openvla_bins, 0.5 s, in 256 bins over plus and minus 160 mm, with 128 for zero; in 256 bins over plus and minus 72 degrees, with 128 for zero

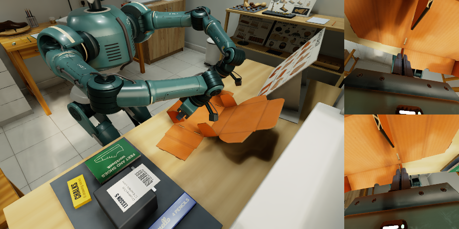R 31 6 740, -42 48 77, -55 55 -64, 2. L 145 -111 874, -41 50 76, -54 54 -65, 3. Base. Camera 1339, -1 -76 -64

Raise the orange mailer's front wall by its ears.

140 144 132 114 142 112 0 140 144 132 115 141 112 0 128 128 128
